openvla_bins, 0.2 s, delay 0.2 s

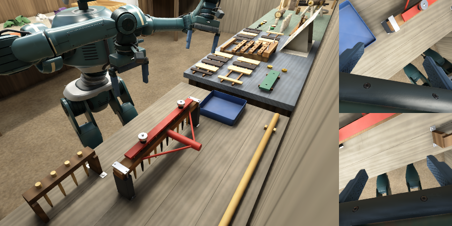R -129 -94 739, 1 79 61, -70 44 -56, 110. L 137 -283 942, -16 95 25, -96 -9 -28, 110. Base. Camera 702, -1 -79 -61

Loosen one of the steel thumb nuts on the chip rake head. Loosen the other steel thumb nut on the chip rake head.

128 128 128 128 128 128 255 115 140 111 134 160 142 255 128 128 128
